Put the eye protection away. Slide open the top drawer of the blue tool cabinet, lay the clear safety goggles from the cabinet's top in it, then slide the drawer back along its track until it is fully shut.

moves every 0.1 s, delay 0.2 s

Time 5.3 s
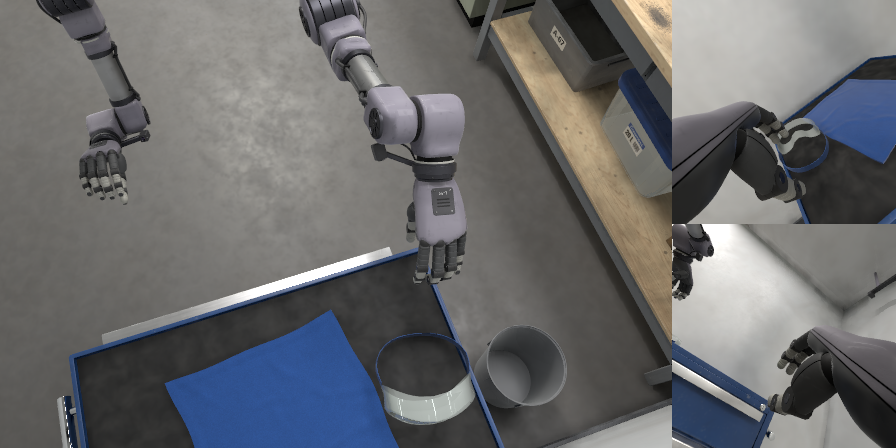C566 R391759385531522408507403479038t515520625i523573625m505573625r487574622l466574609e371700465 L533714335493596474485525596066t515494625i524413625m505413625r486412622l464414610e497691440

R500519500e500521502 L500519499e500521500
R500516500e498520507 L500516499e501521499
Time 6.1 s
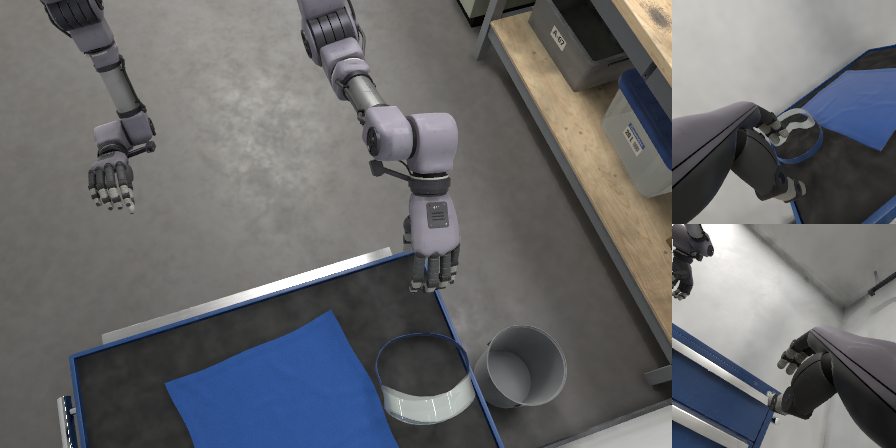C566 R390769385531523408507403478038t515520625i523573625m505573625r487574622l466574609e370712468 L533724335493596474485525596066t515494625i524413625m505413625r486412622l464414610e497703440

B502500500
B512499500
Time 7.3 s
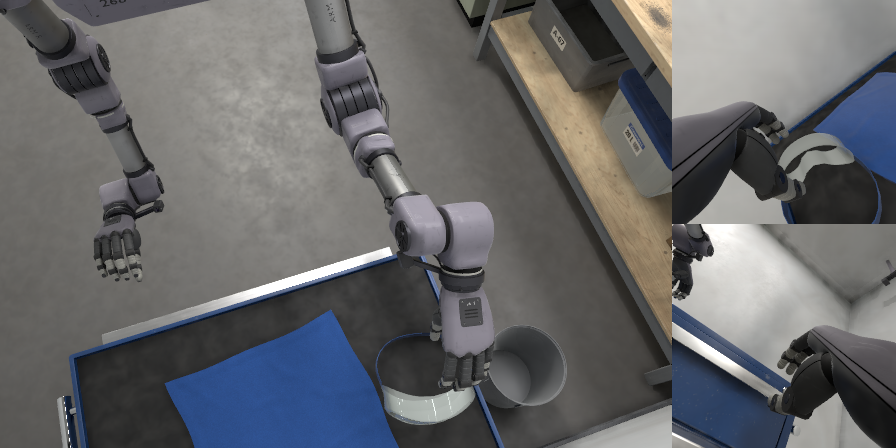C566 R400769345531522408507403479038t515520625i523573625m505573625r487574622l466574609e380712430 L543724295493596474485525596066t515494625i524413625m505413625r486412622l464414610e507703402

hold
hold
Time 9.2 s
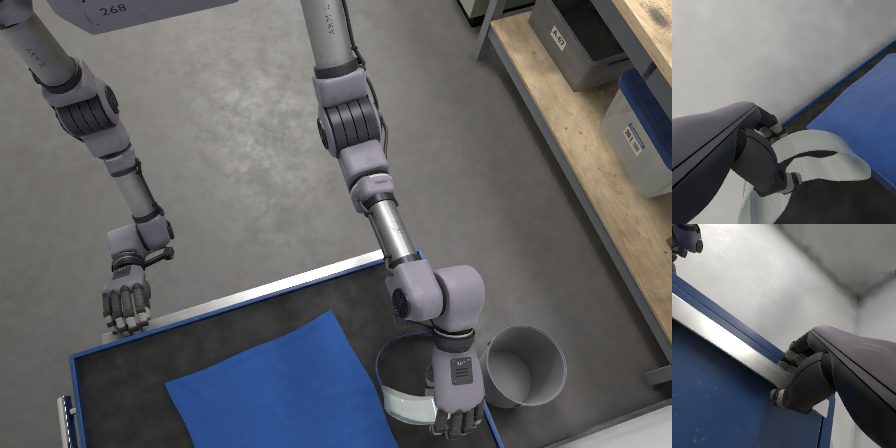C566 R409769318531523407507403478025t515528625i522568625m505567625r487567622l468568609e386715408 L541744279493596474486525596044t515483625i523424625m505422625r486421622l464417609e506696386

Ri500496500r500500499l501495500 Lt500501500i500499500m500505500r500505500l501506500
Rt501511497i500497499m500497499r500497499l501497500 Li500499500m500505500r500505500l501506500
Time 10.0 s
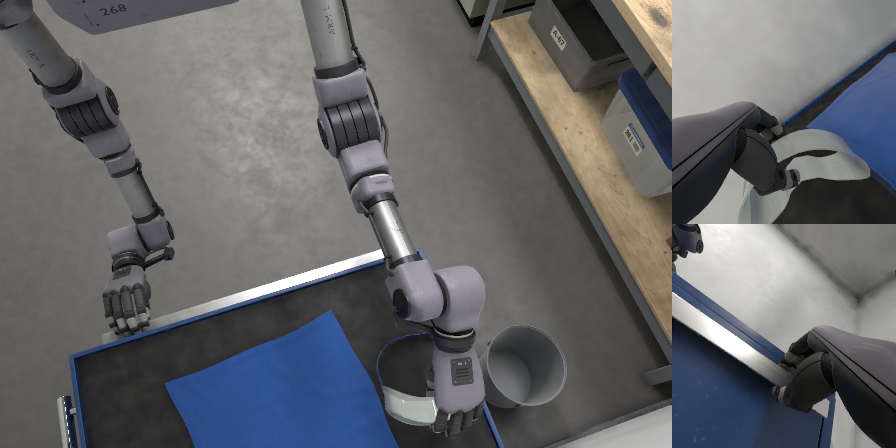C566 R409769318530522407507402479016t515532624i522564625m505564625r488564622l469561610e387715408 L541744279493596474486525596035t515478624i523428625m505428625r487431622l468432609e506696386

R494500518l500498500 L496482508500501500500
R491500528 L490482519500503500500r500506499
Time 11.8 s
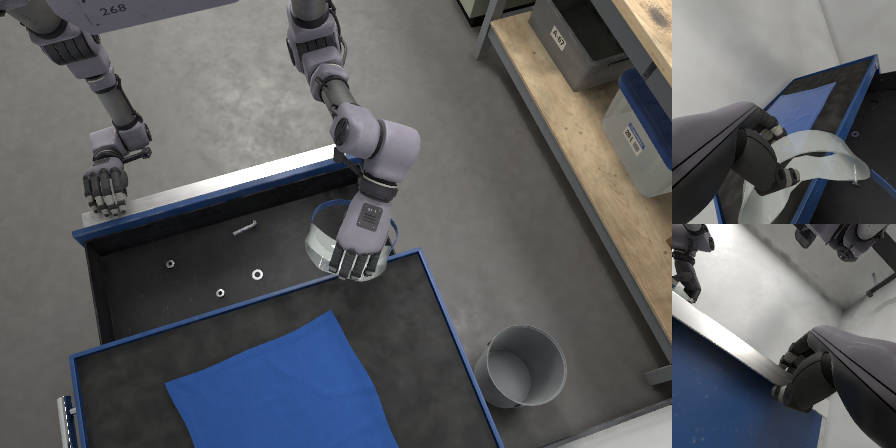C566 R388769382530521407507402480016t515532624i522563625m505564625r488563621l469560609e375706442 L502735344482596480531525592034t515479625i523429625m505429625r487432622l468434609e489715447

L481513533500507501500
L489509520
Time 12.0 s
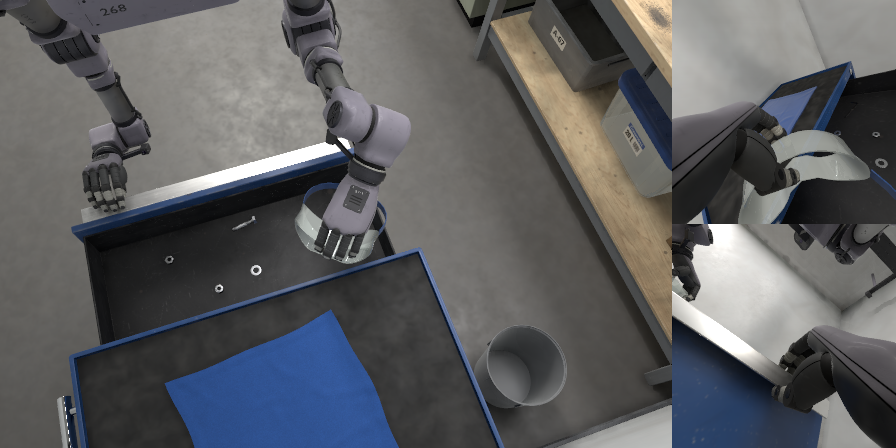C566 R387769384530521407507402480016t515532624i522563625m505564625r488563621l469560609e375706442 L496737355481596481537525589034t515479625i523429625m505429625r487432622l468434609e486713457

Rl499497499 L496503508501502500500
L500500501
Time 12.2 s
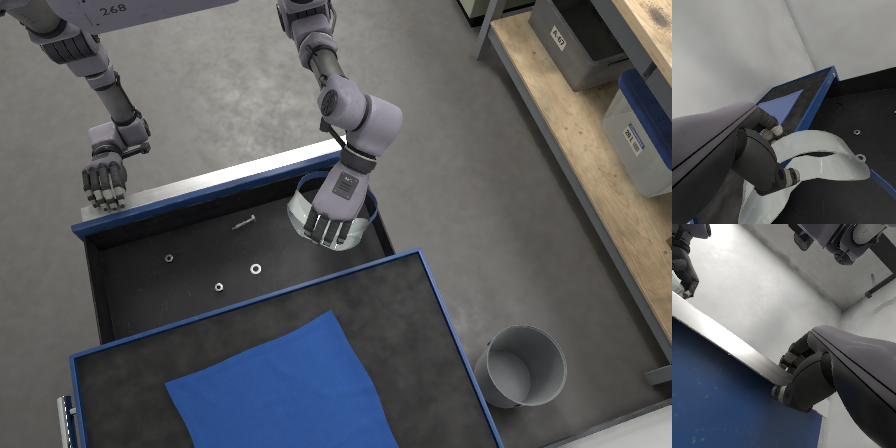C566 R387769385530521407507402480016t515532624i522563625m505564625r488563621l469560609e375706442 L492740362480596482542525587034t515479625i523429625m505429625r487432622l468434609e484711464

hold
Rl499498500 L499502501
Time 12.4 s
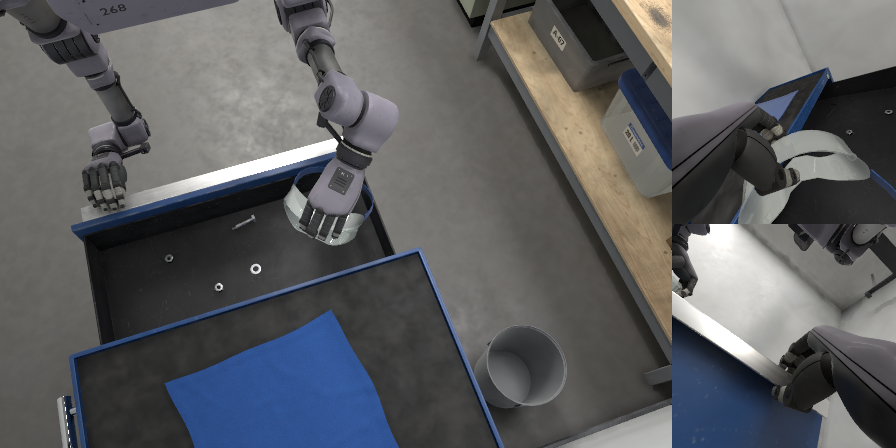C566 R387769385530521407507402480016t515532624i522563625m505564625r488563621l469560609e375706442 L491741364479596483543525587034t515479625i523429625m505429625r487432622l468434609e483711466

Rl499499500 L499513503
Rl499498500 L498527505501500500500
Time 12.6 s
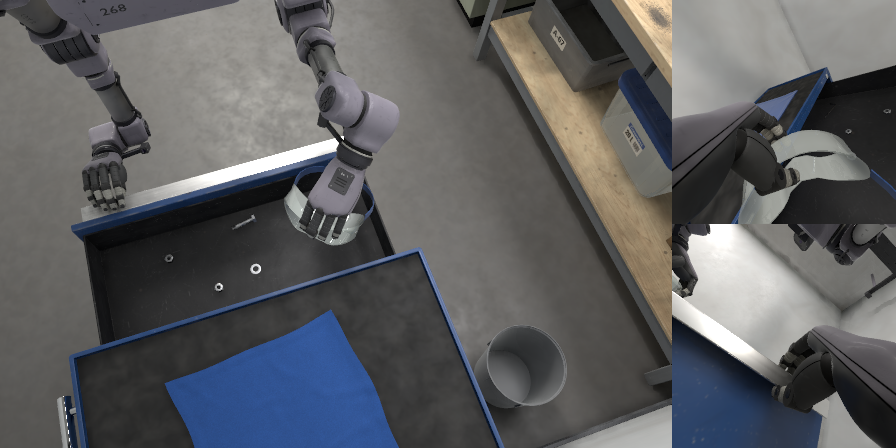C566 R387769385530521407507402480016t515532624i522563625m505564625r488563621l469560609e375706442 L491741364479596483543525587034t515479625i523429625m505429625r487432622l468434609e483711465

Rl499498500 L497541506502499499500
Rl499498500 L497550506502499499500
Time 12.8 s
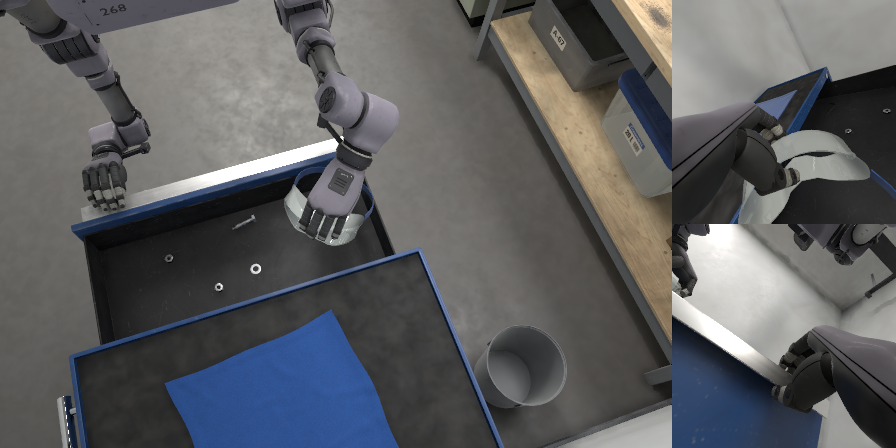C566 R387769385530521407507402480016t515532624i522563625m505564625r488563621l469561609e375706442 L491742364479596483543525587034t515479625i523429625m505429625r487432622l468434609e483711466

Rl499497499 L498555505
Rl499497499 L499553504501500499500
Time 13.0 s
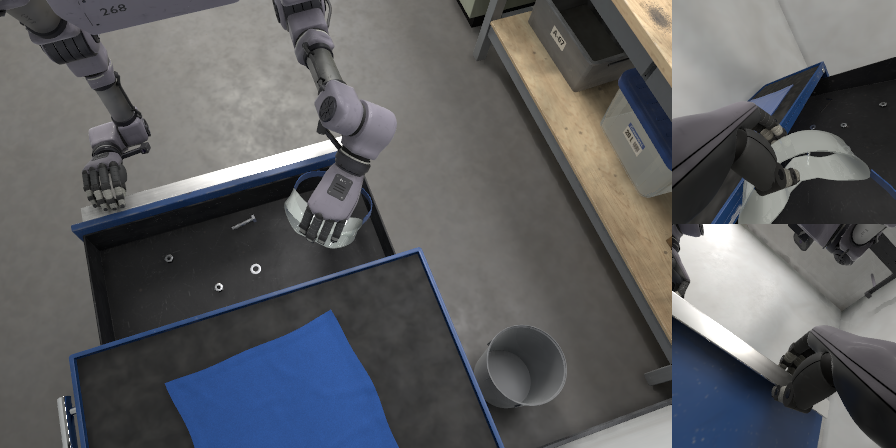C566 R387769385530521407507402480016t515532624i522563625m505564625r488563621l469561609e375706442 L491751365480597484543523587034t515479625i523429625m505429625r487432622l468434609e481710467

Rl499497499 L499545502t507457481r500506498
Rl499498500 L499534501
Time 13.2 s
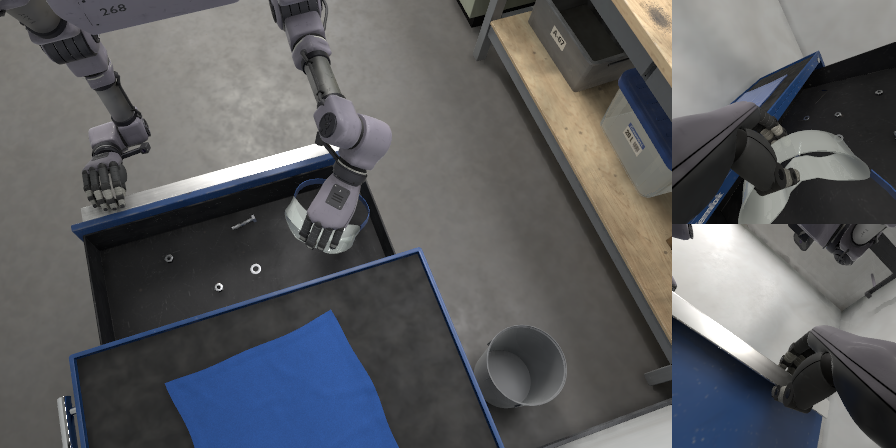C566 R387769385530521407507402480016t515532624i522563625m505564625r488563621l469560609e375706442 L490762366480597485543522587034t515479625i523429625m505429625r487432622l468434609e480710466

Rl499498500 L500523500
Rl499498500 L500512500t504467489i499518495m500509497r500504499
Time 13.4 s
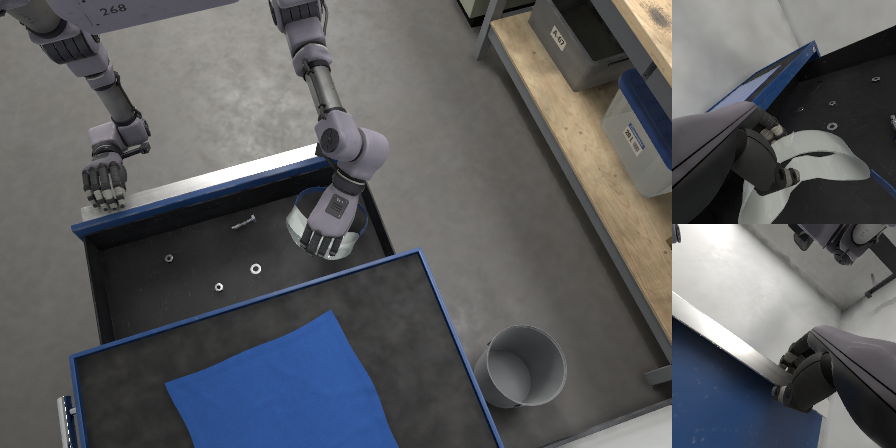C566 R387769385530521407507402480016t515532624i522563625m505564625r488563621l469560609e375706442 L490772367480597486543522588034t515478624i523429625m505429625r487432622l468434609e480711465

Rl499497499 L500505501t500488498i499507499m500503499r500501500
Rl499497499 L500502501t499501500i500501500m500499500r500499500
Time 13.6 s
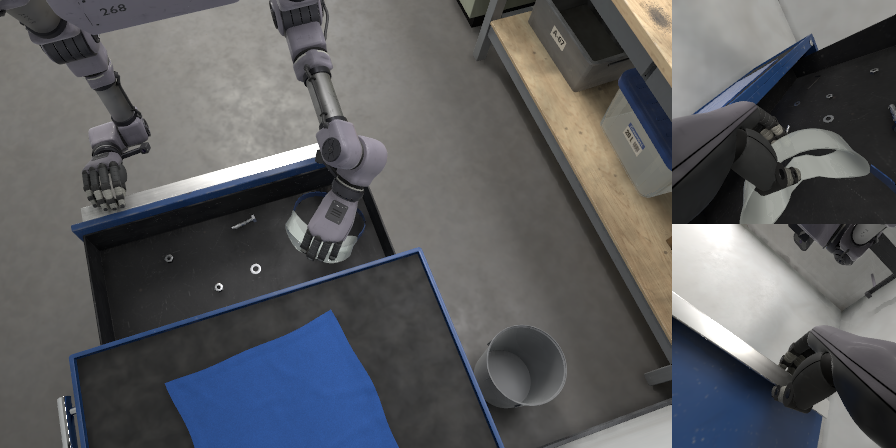C566 R387769385530521407507402480016t515532624i522563625m505564625r488563621l469560609e375706442 L490778367480597486543522588034t517478624i523428625m505429625r487433621l468434609e481711463

Rl499498500 Li500499500l500499500
Rl499499500 Lt499500500m500499500r500499500l500498500
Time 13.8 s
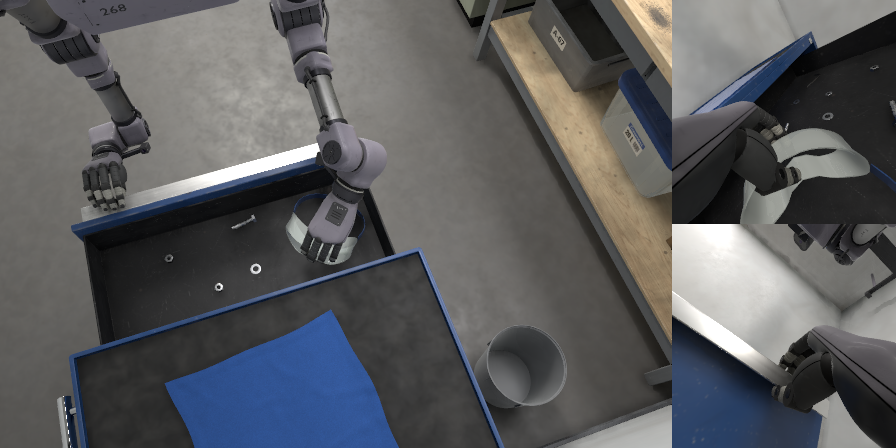C566 R387769385530521407507402480016t515532624i522563625m505564625r488563621l469560609e375706442 L490779367481597486543522588035t517479625i523428625m505429625r487432621l468434609e481711463

Rl499498500 Lt499500500i500499500m500499500r500498500
Rl499497499 Lt500502499i500497500m500497500r500496500l499496500
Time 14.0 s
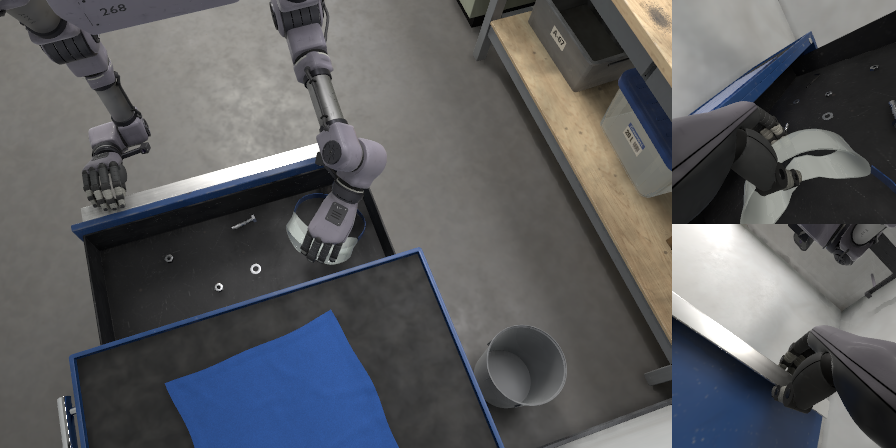C566 R387769385530521407507402480016t515532624i522563625m505564625r488563621l469560609e375706442 L490779367481597486543522588038t516481625i523427626m505428625r487432621l468434609e481711463

Rl499497499 Lt499506499i501493500m500494500r499493500l498492500
Rl499498500 Lt499509499i501491500m500491500r499490500l498489500
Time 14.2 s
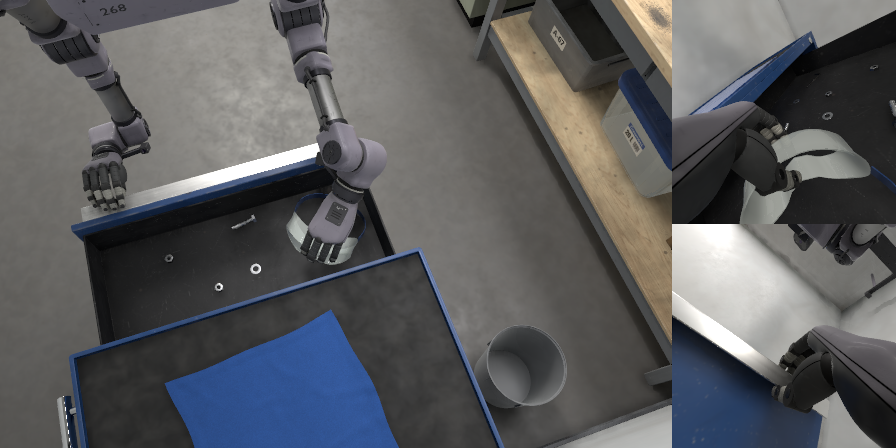C566 R387769385530521407507402480016t515532624i522563625m505564625r488563621l469561609e375706442 L490779367481597486543521588039t516481625i523427626m505427625r487431622l468432609e481711463

Rl499498500 Li501492500m500491500r499490500l498491500
Rl499498500 Lt500503500l499494500
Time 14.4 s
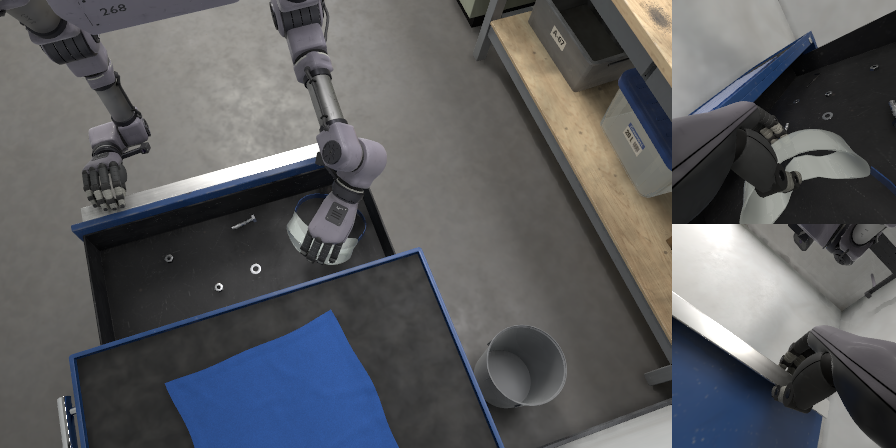C566 R387769385530521407507402480016t515532624i522563625m505564625r488563621l469560609e375706442 L490779367481597486543521588043t516483624i523424626m505425625r487427622l467429609e481711463

Rl499497499 Li500499500m500498500l499496500
Rl499497499 Li500501500m500501500
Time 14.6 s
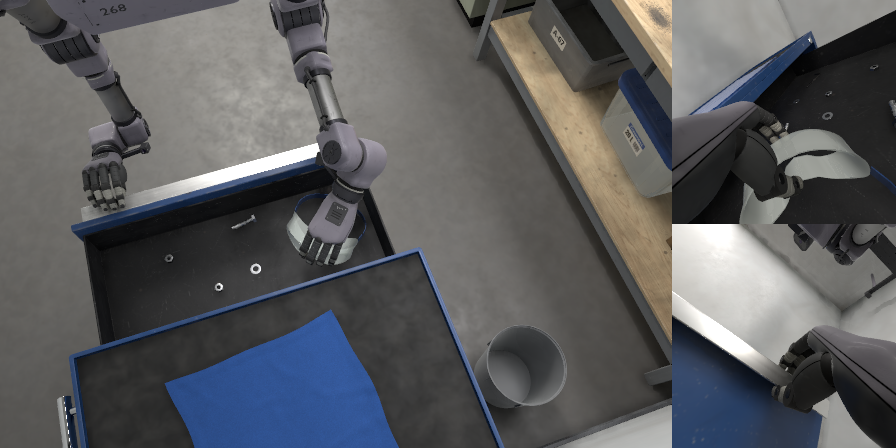C566 R387769385530521407507402480016t515532624i522563625m505564625r488563621l469561609e375706442 L490779367481597486543521588055t515489624i524418626m505419625r486421622l465422609e481711463

Rl499498500
Rl498498500 Ll500499500
Rl498498500
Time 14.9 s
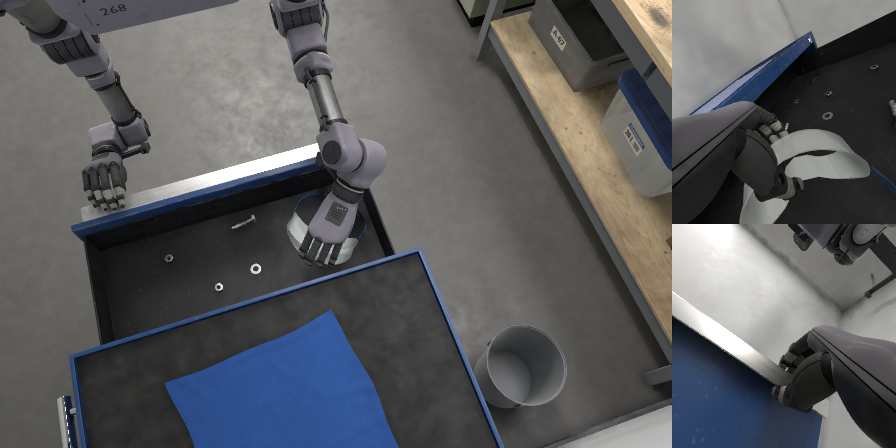C566 R387769385530521407507402480016t515532624i522563625m505564625r488563621l469560609e375706442 L490779367481597486543521588057t515489624i524417626m505417625r486418622l465418609e481711463

Rl499497499
Rl499497499
Rl498498499
Rl498498500
Rl498499500 L500500501
Rl498499500
Rl498498500
Rl498498500
Rl498498500
Rl498497499 L500496501t500503501i500497500m500496500r500496500l499496500
Rl498497499 L501489501t500507501i501493500m500493500r499493500l499494500
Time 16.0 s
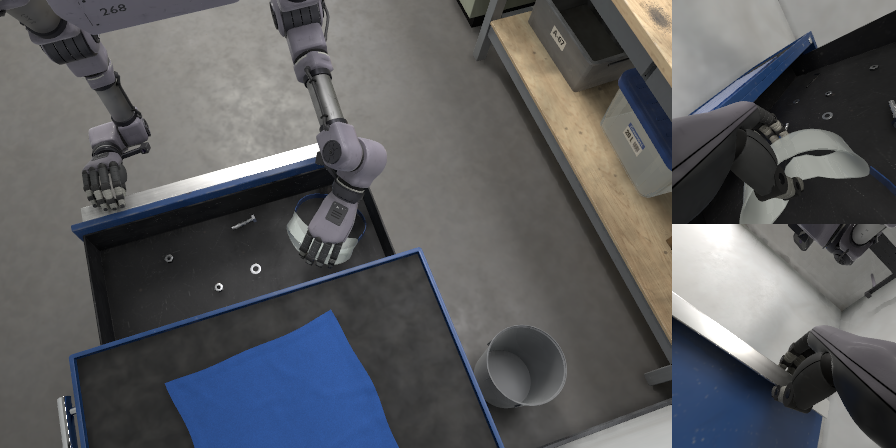C566 R387769385530521407507402480016t515532624i522563625m505564625r488563621l469561609e375706442 L490779367481597486543521588057t515489624i524417626m505418625r486418622l464417609e481711463

Rl498498500 L502477502t500510500i501490500m500490500r499490500l499494499
Rl498499500 L503464502t500511500i501489500m500489500r499489500l499494498
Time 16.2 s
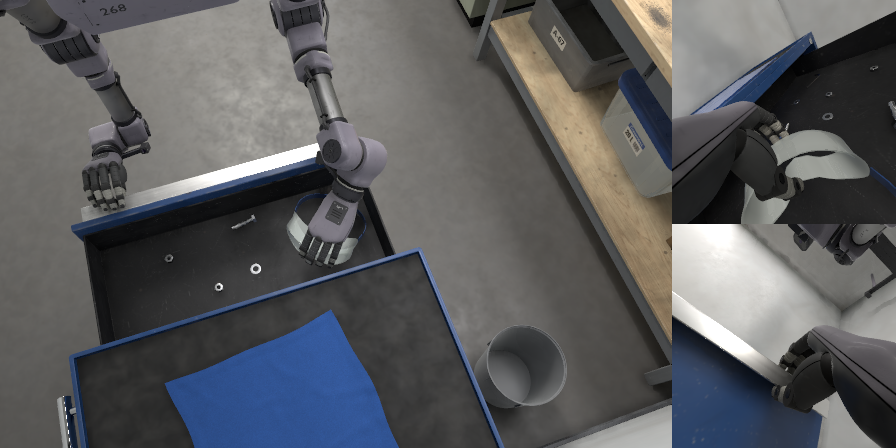C566 R387769385530521407507402480016t515532624i522563625m505564625r488563621l469560609e375706442 L490778367481597486543521588060t515491624i524416626m505416625r486416622l464415609e481711464

R501500498l498499500 L504455504t500509500i501491500m500490500r499490500l498493497
R503500491l498498500 L506451506t500506500m500494500l499493498
